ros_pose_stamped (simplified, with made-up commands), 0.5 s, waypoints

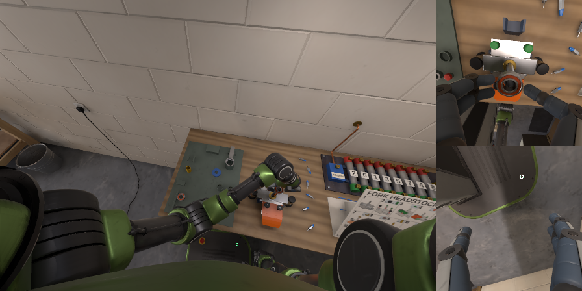R 32 -207 537, 8 -3 -100, 95 -29 9, 126, tips 0 -75 146, 12 74 147, -12 74 147. L 358 -253 977, 1 1 -100, -12 -99 -1, 42, tips 0 30 129, 12 -29 131, -12 -29 130. Base. Camera 101 4 1726, 53 5 -84, 8 -100 0
right_pose: {position: {x: 0.0320, y: -0.2068, z: 0.5374}, orientation: {x: 0.804, y: 0.593, z: 0.026, w: 0.036}}
right_gripper: {position: 0.1261}
right_thumb: {thumb_x: 0.0000, thumb_y: -0.0749, thumb_z: 0.1456}
right_index: {index_x: 0.0115, index_y: 0.0737, index_z: 0.1467}
right_middle: {middle_x: -0.0115, middle_y: 0.0737, middle_z: 0.1467}
left_pose: {position: {x: 0.3584, y: -0.2526, z: 0.9773}, orientation: {x: -0.998, y: 0.062, z: -0.003, w: 0.004}}
left_gripper: {position: 0.0421}
left_thumb: {thumb_x: 0.0000, thumb_y: 0.0302, thumb_z: 0.1289}
left_index: {index_x: 0.0115, index_y: -0.0290, index_z: 0.1307}
left_middle: {middle_x: -0.0115, middle_y: -0.0290, middle_z: 0.1304}
base: {forward: 0.0000, left: 0.0000, turn_left: 0.000}

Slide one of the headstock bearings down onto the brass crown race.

right_pose: {position: {x: 0.0318, y: -0.2066, z: 0.5375}, orientation: {x: 0.804, y: 0.593, z: 0.026, w: 0.036}}
right_thumb: {thumb_x: 0.0000, thumb_y: -0.0748, thumb_z: 0.1456}
left_pose: {position: {x: 0.3583, y: -0.2515, z: 0.9828}, orientation: {x: -0.998, y: 0.062, z: 0.000, w: 0.001}}
left_gripper: {position: 0.0297}
left_thumb: {thumb_x: 0.0000, thumb_y: 0.0222, thumb_z: 0.1299}
left_index: {index_x: 0.0115, index_y: -0.0201, index_z: 0.1307}
left_middle: {middle_x: -0.0115, middle_y: -0.0205, middle_z: 0.1304}
base: {forward: 0.0000, left: -0.0001, turn_left: 0.000}
